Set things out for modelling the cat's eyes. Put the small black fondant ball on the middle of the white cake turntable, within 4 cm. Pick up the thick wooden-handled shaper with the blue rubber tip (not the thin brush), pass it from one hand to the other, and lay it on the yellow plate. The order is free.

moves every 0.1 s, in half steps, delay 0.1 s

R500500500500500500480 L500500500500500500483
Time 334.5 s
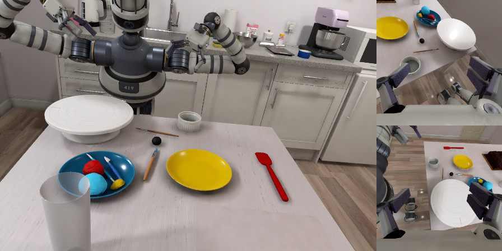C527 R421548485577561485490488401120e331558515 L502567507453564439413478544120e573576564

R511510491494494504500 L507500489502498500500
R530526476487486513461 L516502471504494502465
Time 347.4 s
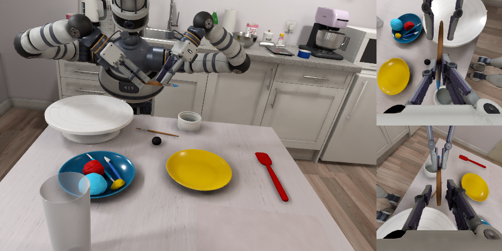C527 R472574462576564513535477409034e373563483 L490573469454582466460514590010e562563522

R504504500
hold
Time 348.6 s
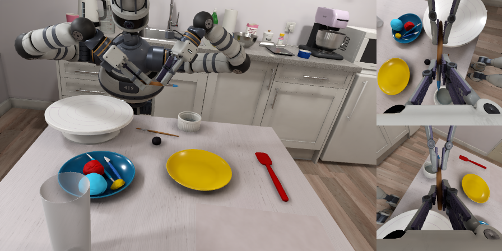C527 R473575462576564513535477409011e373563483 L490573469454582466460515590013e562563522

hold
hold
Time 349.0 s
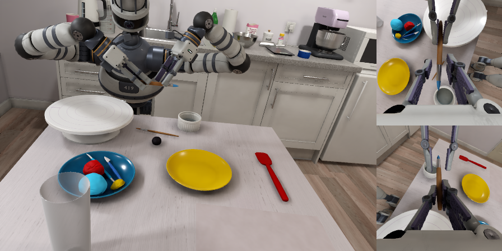C527 R473575462576564513535477409011e373563483 L490573469454582466460514590033e562563522

R509508489500506500500 L533456518497498492500
R526520470498518500500 L549466517493492480500
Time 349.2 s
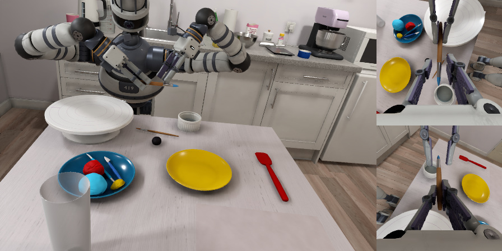C527 R473575462576563513535477409011e373563483 L492569471454582466460515590033e562562523

R545536451498528500500 L563484515490486473500
R558544438496536500500 L571496517488484471500
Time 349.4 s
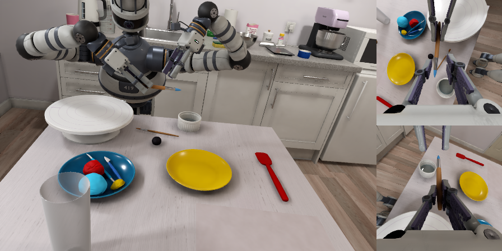C527 R476577458577564507528477407011e374564482 L498566472461584462458521588033e562560525

R563548429496540500500 L575500517488484469514
R563548427496542498500 L577500516488484469500
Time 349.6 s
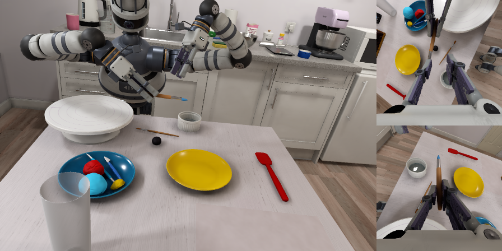C527 R482582452577564498517476404011e378564482 L505566474472585456456529585033e564559528

R563548425496542498500 L573500515490484471527
R563550427494542498500 L567502515490484473500
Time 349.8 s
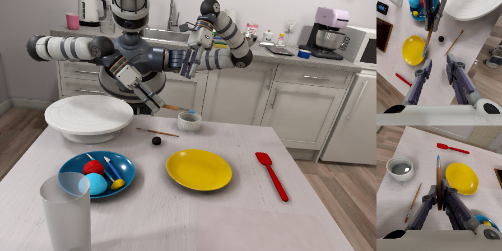C527 R489587444576564487504476403011e384563481 L513565476483586452454537581035e565559531

R565550425494544500500 L559502514492486474500
R563548425494544498500 L547500511493490480500
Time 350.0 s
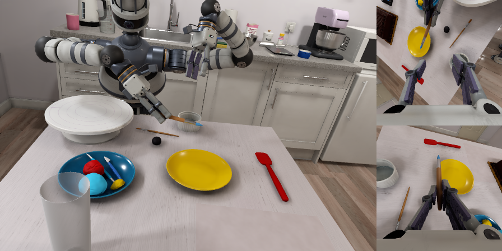C527 R495592437573564476490474404011e391563481 L519566477494585448454544577060e567560534

R561548427496542498500 L530500506495494486500
R557548434496540498500 L514500503
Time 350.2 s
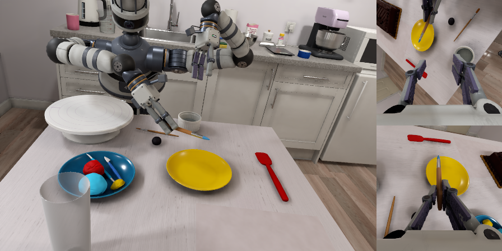C527 R501597430569564465477473407011e400563481 L523565478500584446454548575060e567560536

R548546442496532500500
R537544455496520500500
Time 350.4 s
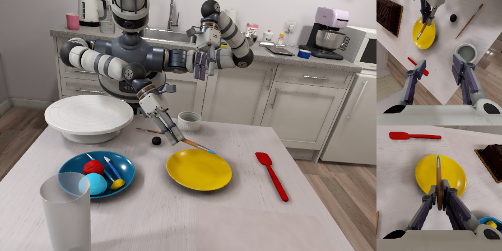C527 R507602423564563456465473410011e410566483 L525566478502584445455550574060e568561537

R522534470
R509518485
